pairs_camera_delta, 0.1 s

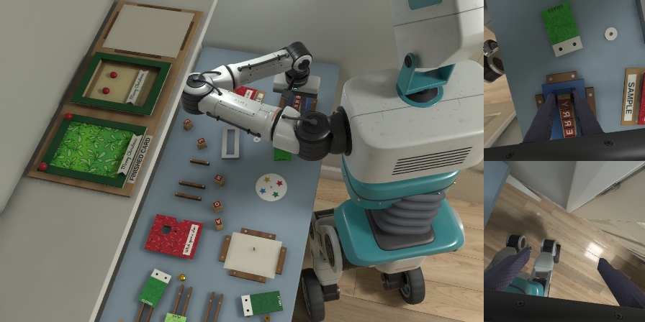R 591 -309 1364, 6 51 86, 99 -17 3, 128. L 166 -149 1576, 6 51 86, -97 -18 17, 34. Base. Camera 1313, -6 -51 -86

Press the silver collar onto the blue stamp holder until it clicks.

R: position x=+0 y=+0 z=+0 | L: position x=-1 y=-8 z=-14 grip=+40 | base forward=+0 left=+0 turn_left=+0.0
